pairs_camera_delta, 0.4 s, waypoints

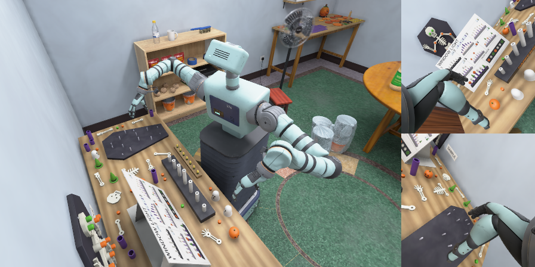R -355 -122 1300, 2 76 65, -68 49 -55, 81, tips 13 -10 103, 18 89 104, 3 90 105. L 169 219 827, 2 76 65, 93 -26 28, 81, tips 13 10 103, 18 -89 104, 3 -90 105. Base. Camera 957, -2 -76 -65

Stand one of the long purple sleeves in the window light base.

R: position x=-1 y=+0 z=+1 | L: position x=-1 y=-1 z=+1 | base forward=+45 left=-63 turn_left=-0.1
